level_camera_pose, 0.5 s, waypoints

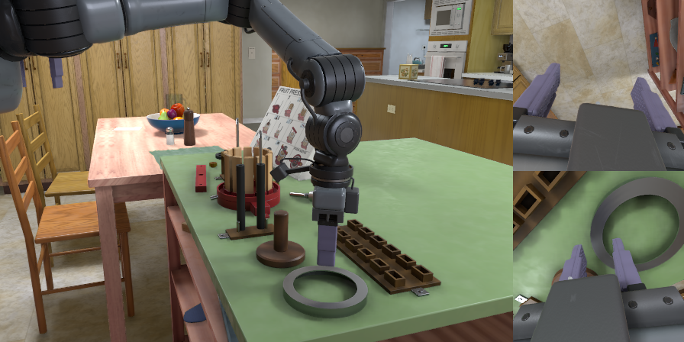R 118 334 689, -1 100 -1, -20 -1 -98, 36. L -545 82 1132, 0 100 0, 98 0 -20, 94. Base. Camera 380, 0 27 96, 100 0 0
R530584422499600499480499402036 L364521533500600500598500480094 B500500500

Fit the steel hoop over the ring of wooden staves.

R530591422499600500479499402036
